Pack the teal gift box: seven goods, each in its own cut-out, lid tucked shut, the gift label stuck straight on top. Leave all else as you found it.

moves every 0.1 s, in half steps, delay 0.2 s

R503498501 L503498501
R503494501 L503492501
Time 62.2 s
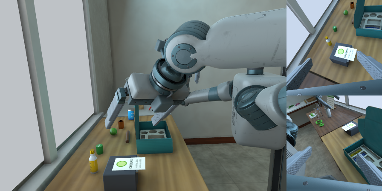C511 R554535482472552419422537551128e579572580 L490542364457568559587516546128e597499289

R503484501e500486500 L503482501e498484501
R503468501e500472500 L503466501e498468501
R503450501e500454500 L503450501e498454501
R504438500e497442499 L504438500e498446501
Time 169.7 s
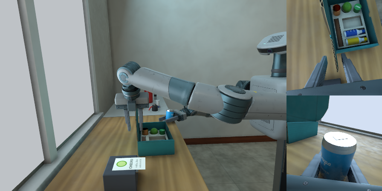C511 R526604544408515463462499593056e657613615 L487572430501593537600500498040e564535378

R504496499501500502516
hold
hold
hold
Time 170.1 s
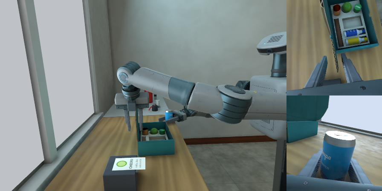C511 R526605544408514462462500593068e657614615 L487572430501593537600500498040e564535378

hold
R501496497
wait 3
R510494503502500495500
R517492506504500488500e498476518
R529486510507500480500e498460529
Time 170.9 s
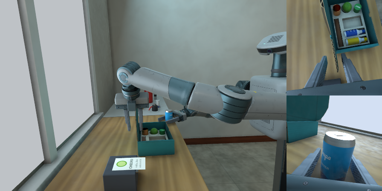C511 R526605544408514463462499593076e657614615 L487572430501593537600500498040e564534378

R539484513510500475500e495440538
R546482515511500472500e493420550
R547482517512500470500e488404554
R549482518512500470500e487396552
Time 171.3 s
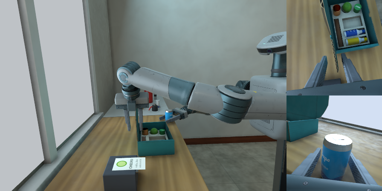C511 R530604545410523463462500593076e657609619 L487572430501593537600500498040e564534378

R549482516512500470500
R544484515511500472500
R537486512509500478500
hold
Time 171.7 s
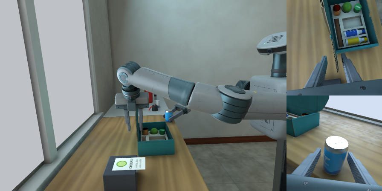C511 R537601548415540465462500593076e656593627 L487572430501593537600500498040e564535378

R514494503
R507498502501500497500
hold
hold
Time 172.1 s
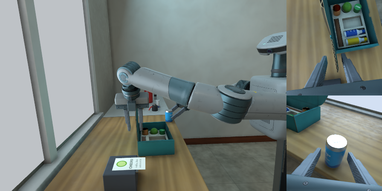C511 R542600550419549467462500593076e655584631 L487572430501593537600500498040e564535378

R502498499500500500495
hold
R501498497500500500495
hold
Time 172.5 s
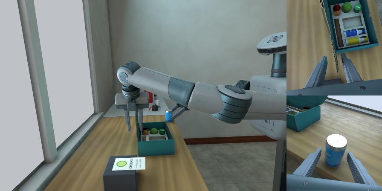C511 R542600550420550467462500593071e655583631 L487572430501593537600500498040e564535378

R501496497500500500495
R502496499
R502496499500500500495
R502498499
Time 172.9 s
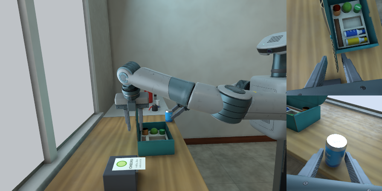C511 R542600550420550467462500593061e655583631 L487572430501593537600500498040e564535378

R502498499500500500495
hold
R502498499500500500495
hold
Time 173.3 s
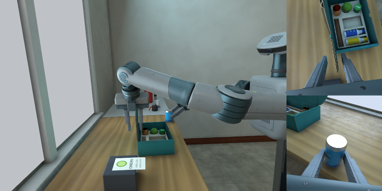C511 R542599550420550467462501593052e655583631 L487572430501593537600500498040e564535378

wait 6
R504480500
R507462502504498500500
R506452500514494503500
R501456497527486505500
R489464489539478507500
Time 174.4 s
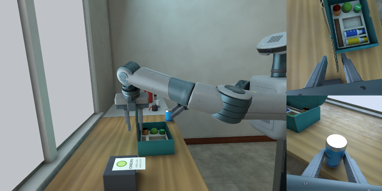C511 R542598551420550467462500593052e655582631 L487572430501593537600500498040e564535378

R476470481550472507500
R460470472554468507500
R447466462559464508500
R438458448559460508500
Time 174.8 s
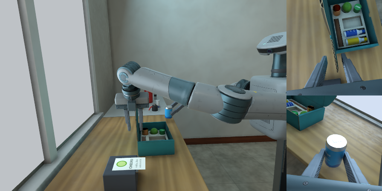C511 R541592550422554469453482587052e648579631 L488572430501593537600500498040e564535378

R431450436558460506500
R425446426558458506500
R424446417557458504500
R425448408555456505500
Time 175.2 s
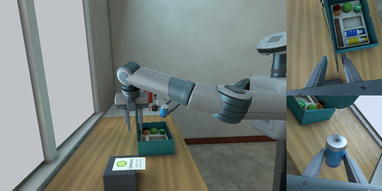C511 R531586543426561471438455565052e626583623 L487572430501593537600500498040e564535378

R431450402555454505500
R437456395553454506500
R446462390553454506500
R456472388553454504500
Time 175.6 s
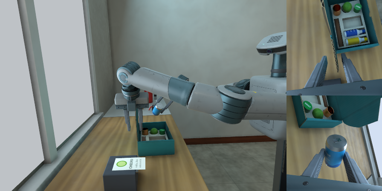C511 R518579529431568474427439531052e601578608 L487572430501593537600500498040e564535378

R466480387553452504500
R477492387551452504500
R488502387551450504500
R497512390551450504500
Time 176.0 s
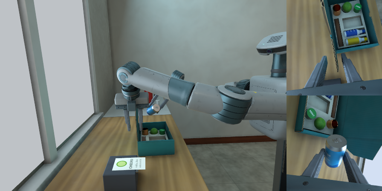C511 R510574511436574478426434492052e582569592 L487572430501593537600500498040e564534378

R503520394550450503500
R510528400550452503500
R514534407550450503500
R518538416550450503500
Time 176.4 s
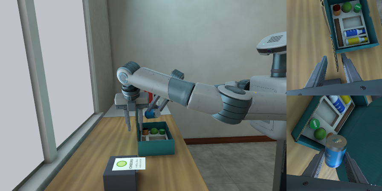C511 R508576493440578483435440454052e572561577 L487572430501593537600500498040e564534378

R518542427548450501500
R517540438547450500500
R515540449546448498500
R513532461546448498500
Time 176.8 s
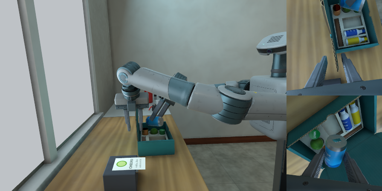C511 R511583478444582490455460420052e565555561 L487572430501593537600500498040e564534378

R510526471545448496500
R508518482541454495500
R507512489535460496500
R505506496526468496500
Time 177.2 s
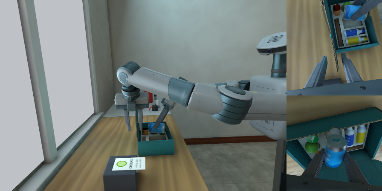C511 R512589471447585496481484403052e563551554 L487572430501593537600500498040e564534378

R504502499518476497500
R504500500512486498500
R504498500506492498500
hold
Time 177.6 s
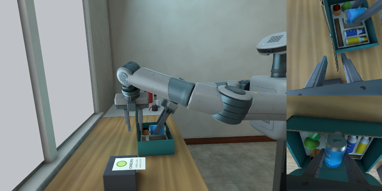C511 R513590470449586500497498400052e563548552 L487572430501593537600500498040e564534378

hold
hold
hold
hold
hold
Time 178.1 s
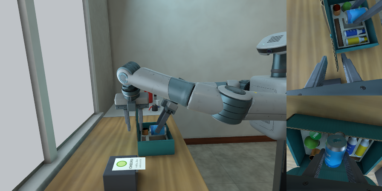C511 R513591470450587500501500400052e563548552 L487572430501593538600500498040e564535378

hold
R501496504
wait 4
R502500499
R502504499
R502510499
R500512500
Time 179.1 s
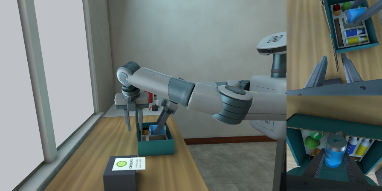C511 R513590471450587500501500400052e563548552 L487572430501593538600500498040e564535378

R500512500
R500512500
R500512500499500498500e500522496
R500514500e499518498
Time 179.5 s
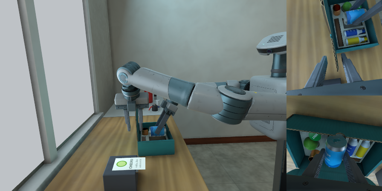C511 R513593470450587500501500400052e563549552 L487572430501593538600500498040e564535378

R500512500e499518498 Le494502513
R502512499
R503512501
R503512501
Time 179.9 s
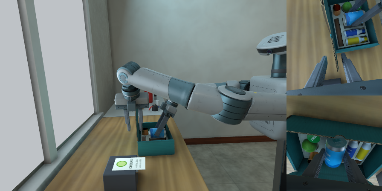C511 R512595470451587500501500400052e563552552 L487572430501593538600500498040e564535378

R503512501
R503512501
R503512501
R503512501
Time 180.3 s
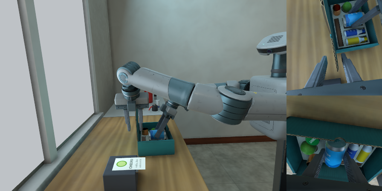C511 R512598470451587500501500400052e563553552 L487572430501593537600500498040e564535378

hold
R503504501500500500510
R503500501500500500503
hold
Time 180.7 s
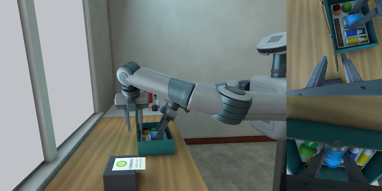C511 R512600470451587500501500400052e563554552 L487572430501593538600500498040e564535378

hold
hold
hold
R507478502
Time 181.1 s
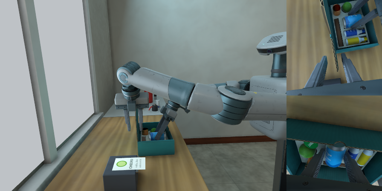C511 R512600470451587500501500400055e563555552 L487572430501593538600500498040e564535378

R511458502
R518434504497504499500
R521422509493510498500
R519428529484520491500
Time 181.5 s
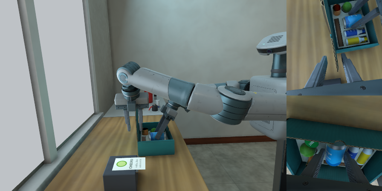C511 R513597470451587500501500400055e563551552 L487572430501593538600500498040e564535378

R511440551475532486500
R505452581469542480500
R498454603466550477500
R495454617465552475500e533496592
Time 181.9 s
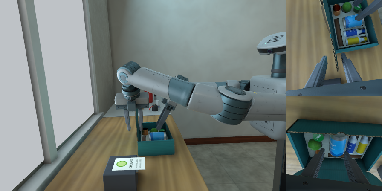C511 R516587473454589498491493401055e564548555 L487572430501593538600500498040e564535378

R491454625465554475495e538482595
R488456626466556472500e540480590
R482458624468556471495
R478464619470556471500
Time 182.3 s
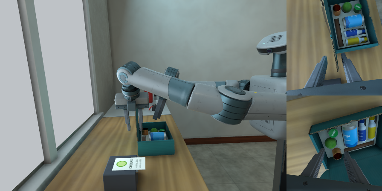C511 R514580491465593492462478410049e568547570 L487572430501593538600500498040e564534378

R472466613470558471495
R467474604472558470500
R462478593474558469500
R457484578475556467500
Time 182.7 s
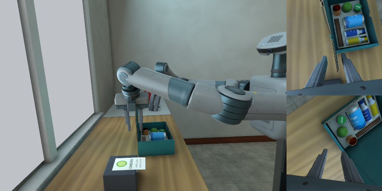C511 R511574510477596484432472432039e574545582 L487572430501593537600500498040e564535378

R453486562475556467500
R447490541477556466500
R443490524477556468500
R441490501481550471500
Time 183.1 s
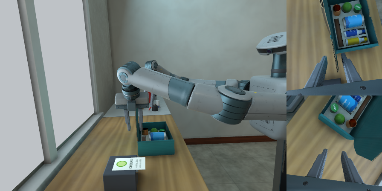C511 R504571524489596475410479461039e575544583 L487572430501593537600500498040e564535378

R444488487484544474500
R454488479490534478500
R464490477493524486500
R479492484497514493500
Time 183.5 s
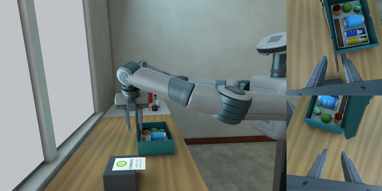C511 R494569526497594465401494490039e570540574 L487572430501593537600500498040e564535378

hold
hold
R502498499
hold
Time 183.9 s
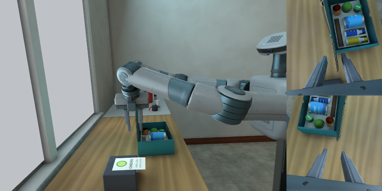C511 R489568524500593462400501501039e567536565 L487572430501593537600500498040e564535378

hold
R503502484 L507498491
R501506470 L511498483500498500500
R500512453500498500500 L512498476
R499514445500496500500 L512498474
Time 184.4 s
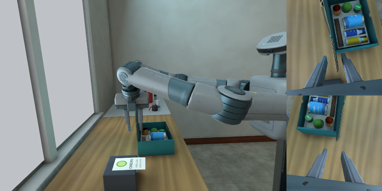C511 R489568523500593462400500501039e567537564 L488572429501593537600500498040e565535377

R499516445 L510498481500498500500
R500514453501496502500
R501508468
hold
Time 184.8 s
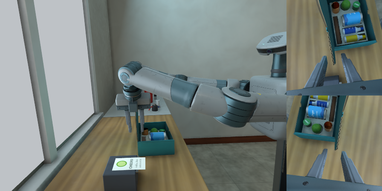C511 R488571515501593463400501500039e566537560 L489572426500593537600500499040e566535374

hold
R504498499498500501492 L503498501500500500492
hold
R504498500500500500492 L503498501500500500492
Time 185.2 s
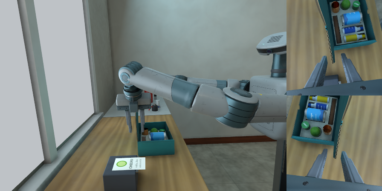C511 R488572511500593463400500499039e565538558 L489572426500593537600500500040e566536373

R504498500500500500500 L504498500500500500492
R504498500500500500492 L504498500500500500492
L504498500500500500492
R503498501500500500493 L503498501500500500492
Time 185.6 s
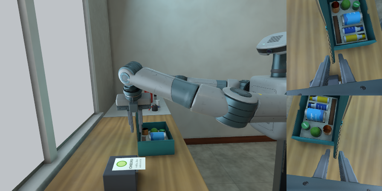C511 R488572511500593463400500499024e565538559 L489572426500593537600500500024e566535373

L503498501500500500493
R504498500500500500497 L502498499501500502495
L504498499501500502497
R504498500500500500497 L504498499500500500497
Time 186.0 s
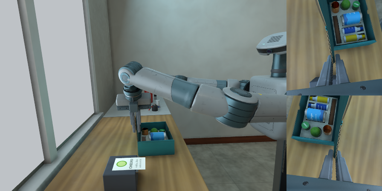C511 R488572511501593463400500499002e565538559 L489572426500593537600500500004e566536373

hold
R504498500500502500500 L504498500500498500500
R509498501500516500500 L511498500500486500500
R516498498500530500500 L517498500500470500500
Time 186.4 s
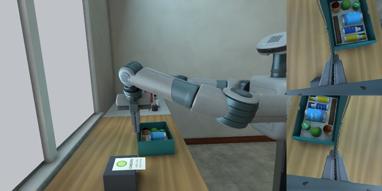C511 R488572511501593463400500499002e565538559 L489572426500593538600500500002e566536373

R521498499500542500500 L522498502500460500500
R525498497500546500500 L525498504500454500500
R526498495498548501500 L526498505500452500500
R525498493498548501500 L526498507502452499500
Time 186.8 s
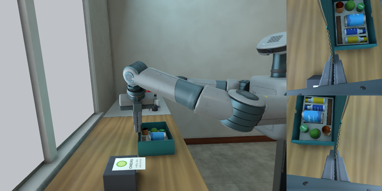C511 R489572511496593463401500511002e567541565 L491572426495593537599501513002e568537367

R524498491498548501500 L524498508502452499500
R524498491500548500500 L525498510501452497500
R524498489498548501500 L524498512502452499500
R523498487498548501500 L524498512502452499500
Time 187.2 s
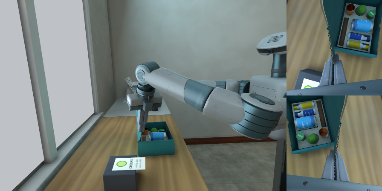C511 R493572510485593465407499537002e570544574 L494572427484592535592501539002e572538359

R522498485498548501500 L523498515500452500500
R520498486498548501500 L523498515500452500500
R520498484498548501500 L522498518501452502500
R520498484499546503500 L520498518501452502500
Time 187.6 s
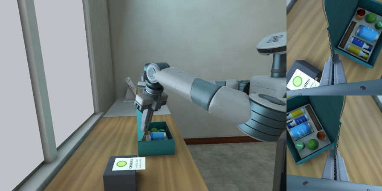C511 R496572509476592470421499561002e572546578 L497572428475592529578502562002e574538354

R519498482499548503500 L520500518501452502500
R519498482498548505500 L518500519501452504500
R516500481498548505500 L518500521501452504500
R516500479498546505500 L517500522502452506500
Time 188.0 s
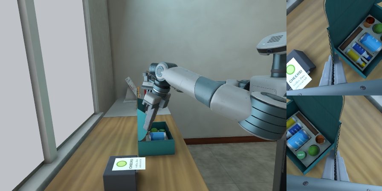C511 R499572506467592477440498580002e573545579 L500572431466592522558502581002e575536354

R516500479498546505500 L515500522504452505500e489484523
R516500479496546508500 L515502522505454507500
R513502478496548508500 L513502523505454507500
R513502478495548508500 L513502523505454509500
